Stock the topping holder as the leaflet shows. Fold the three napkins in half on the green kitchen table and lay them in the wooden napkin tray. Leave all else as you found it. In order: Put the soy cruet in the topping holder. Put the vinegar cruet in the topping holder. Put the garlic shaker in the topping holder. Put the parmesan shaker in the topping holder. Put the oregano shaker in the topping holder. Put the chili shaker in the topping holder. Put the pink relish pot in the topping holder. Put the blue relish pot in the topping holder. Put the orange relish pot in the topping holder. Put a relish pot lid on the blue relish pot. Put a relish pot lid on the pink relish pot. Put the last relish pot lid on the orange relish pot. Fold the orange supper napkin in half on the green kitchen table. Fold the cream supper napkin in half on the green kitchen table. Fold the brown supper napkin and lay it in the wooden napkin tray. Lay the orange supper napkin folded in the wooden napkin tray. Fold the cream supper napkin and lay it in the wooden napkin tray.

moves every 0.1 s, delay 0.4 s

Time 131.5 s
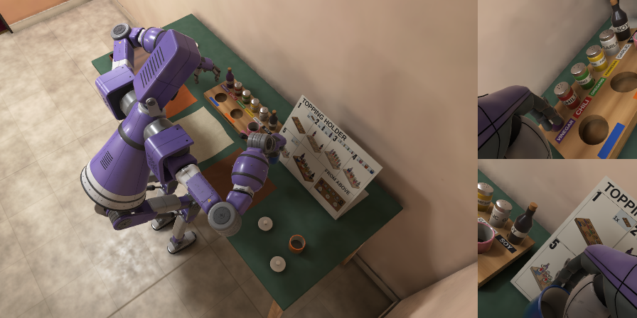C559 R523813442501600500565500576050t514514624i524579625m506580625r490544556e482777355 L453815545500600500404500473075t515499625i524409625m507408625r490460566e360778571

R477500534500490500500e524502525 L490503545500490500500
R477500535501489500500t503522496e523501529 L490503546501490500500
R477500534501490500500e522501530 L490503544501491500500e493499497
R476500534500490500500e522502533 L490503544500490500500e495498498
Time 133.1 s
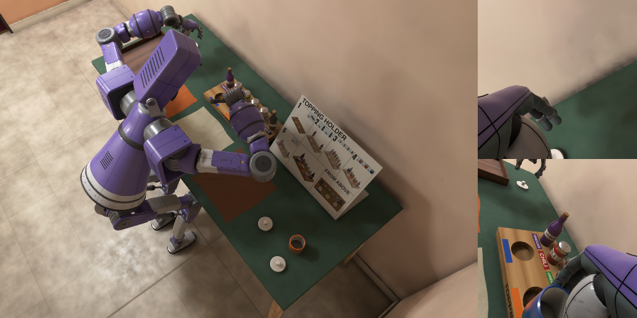C559 R486813499500600500511500599050t515514624i524579625m506580625r490544556e513781409 L435820617500600499432499426075t515499625i524409625m507408625r490460566e351780568

R486503528500494500500 L497523510
R487503527501494500500 L499526504500499500500
R487503526501494500500e495499528 L499519501
R488504525500495500500 L500507500
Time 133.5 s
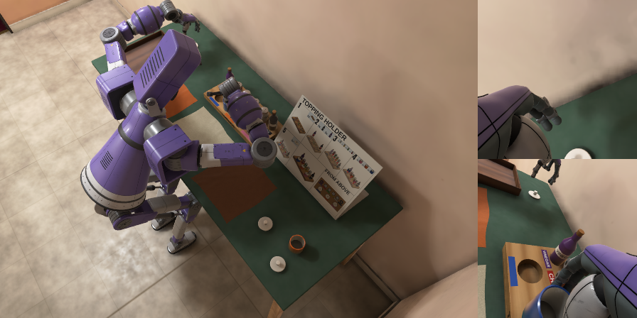C559 R481815510500600500503500600050t515514624i524579625m506580625r490544556e514782419 L433821628500600500438500421075t515499625i524409625m507408625r490460566e354780569

R489506524500495500500
R491510522501496500500
R494516519
R497518515
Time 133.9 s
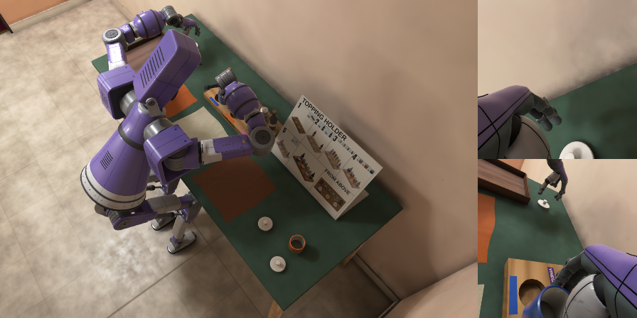C559 R474817523500600500493500600050t515514624i524579625m506580625r490544556e511783435 L432831631499600500440500420075t515499625i524409625m507408625r490460566e355783570

R499512509
hold
hold
R500500499t501523496
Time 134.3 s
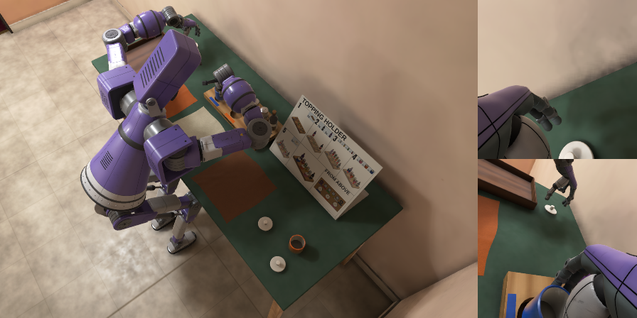C559 R471821531500600500489500599050t515514624i524579625m506580625r490544556e510785441 L432831631499600500440500420075t515499625i524409625m507408625r490460566e355783570

hold
hold
R499501500499500500500
R499501500498500500500
R499502500
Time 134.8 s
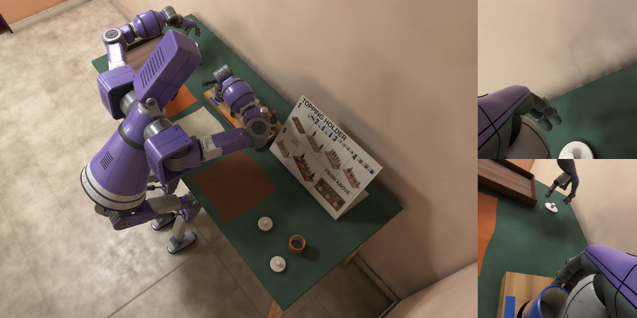C559 R471824533500600501489499599050t515514624i524579625m506580625r490544556e509787443 L432831631500600500440500420075t515499625i524409625m507408625r490460566e355783570

R499502500499500500500
hold
hold
hold
R500502500499499501500
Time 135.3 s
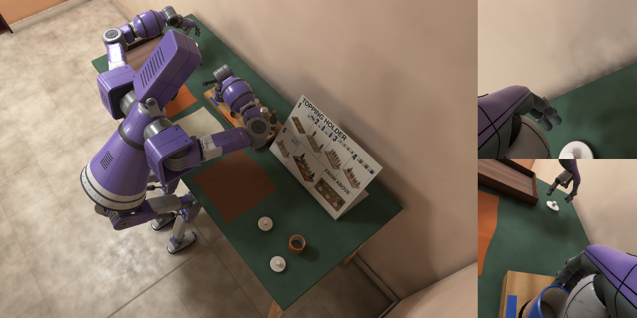C559 R471825533500600499489501599050t515514624i524579625m506580625r490544556e509787444 L432831631499600500440500420075t515499625i524409625m507408625r490460566e355783570

R500504500
R500506500
R500507500
R500508500
R500507500
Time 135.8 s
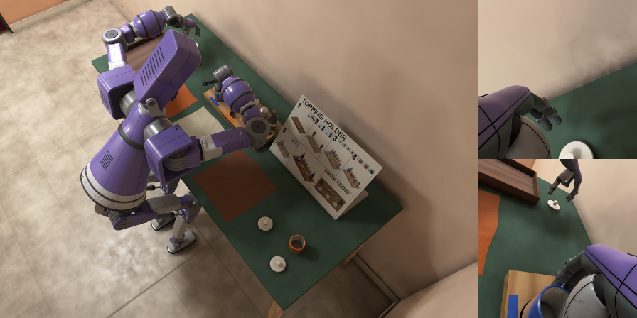C559 R471826533499600498488502599050t515514624i524579625m506580625r490544556e508787444 L432831631499600500440500420075t515499625i524409625m507408625r490460566e355783570

R500506500
R500506500
hold
hold
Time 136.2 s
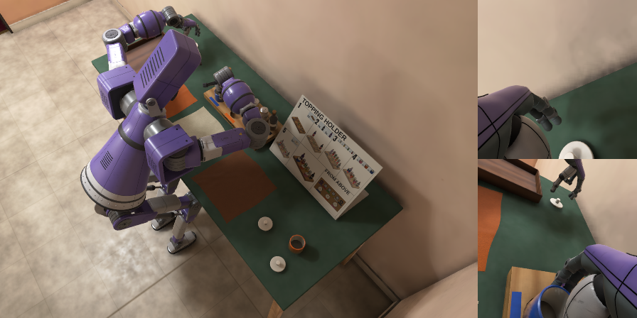C559 R471829533499600497488502599050t515514624i524579625m506580625r490544556e508789444 L432831631499600500440500420075t515499625i524409625m507408625r490460566e355783570

hold
Rt500512498i499494499m500495499
Rt500499500i500499500m500499500
Ri500501500m500501500
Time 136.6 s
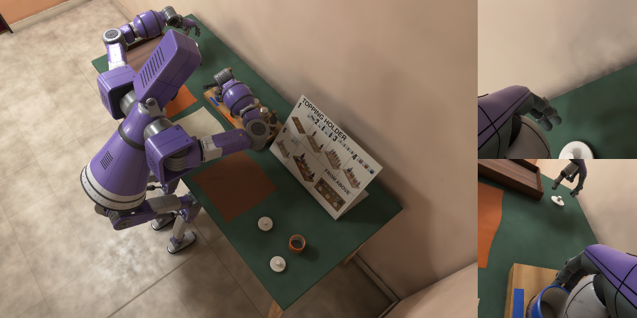C559 R471831533499600498488502599050t515514624i524579625m506580625r490544556e508790444 L432831631500600500440500420075t515499625i524409625m507408625r490460566e355783570

Rt500499500i500502500m500502500
Rt500499500i500503500m500503500
Rt500498500i500503500m500503500
Rt500492500i500508500m500508500r500498504
Rt500491500i500510500m500509500r500497506
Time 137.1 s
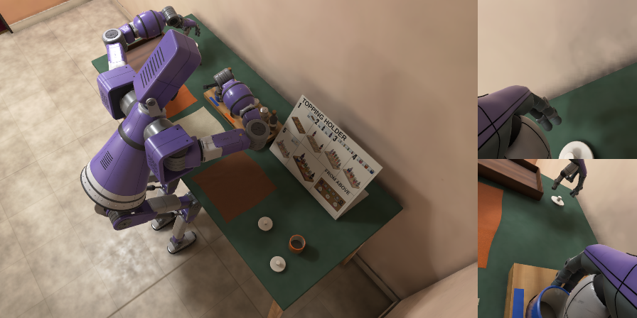C559 R471831533499600498488502599054t515511624i524580625m506581625r490544556e508790444 L432831631500600500440500420075t515499625i524409625m507408625r490460566e355783570

Rr500497507
Rr500499505
Rr500500504
hold
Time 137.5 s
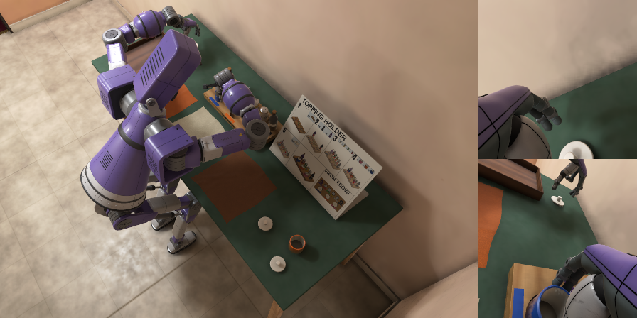C559 R471831533499600497488502599065t515507624i524586625m506587625r490542558e508790444 L432831631499600500440500420075t515499625i524409625m507408625r490460566e355783570

hold
Rr500500501
hold
hold
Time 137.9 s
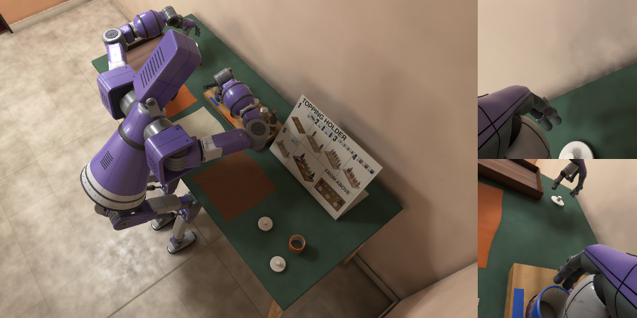C559 R471831533499600497488502599075t515502624i524592625m506592625r490540565e508790444 L432831631499600500440500420075t515499625i524409625m507408625r490460566e355783570

R500487500t500497500i500503500m500503500
R500474500e502484500
R501469498e502480500
R502472496e502483498
R505478489500502500500e504488490
R508485482501504500500e506492482 L500500500
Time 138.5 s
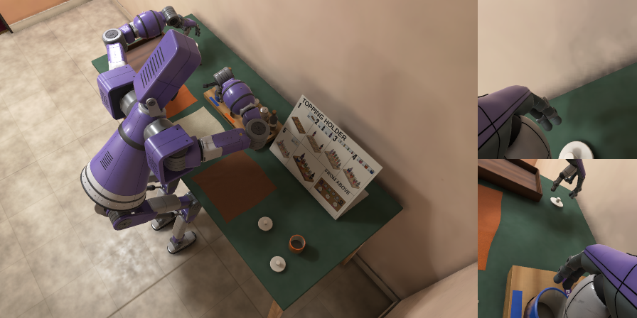C559 R471827533499600498488502599078t515500624i524593625m506593625r490540566e508789444 L432831631499600500440500420075t515499625i524409625m507408625r490460566e355783570

R512493474501506500500
R514498470500506500500
R515500468500506500500
R515500468500506500500
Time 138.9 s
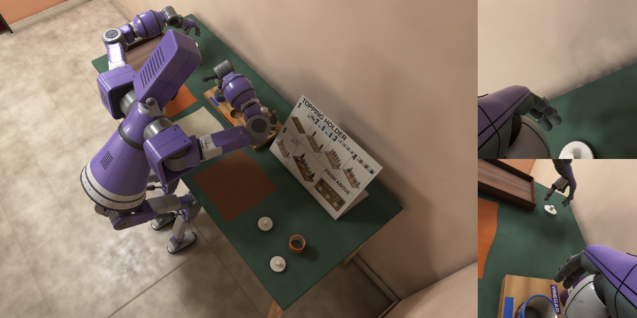C559 R472817530499600498490502599081t515499624i524594625m506595625r490540566e509782443 L432831631500600500440500420075t515499625i524409625m507408625r490460566e355783570

R515500466500507500500
R515500466500507500500
R516500464500507499500e500496460
R517500464500507499500
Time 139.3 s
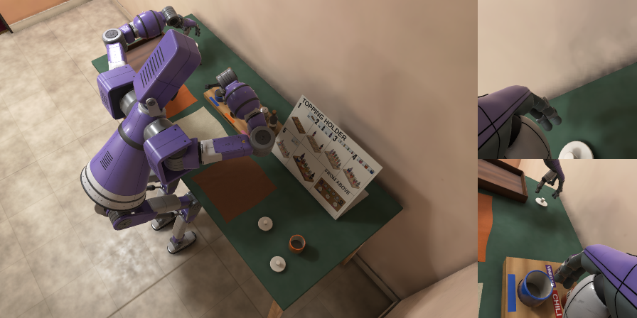C559 R478815517499600499499501600081t515499624i524594625m506595625r490540566e512782430 L432831631500600500440500420075t515499625i524409625m507408625r490460566e355783570

R518500463500508500500
R519500463500509500500
R521500464500510500500
R523500463500511500500
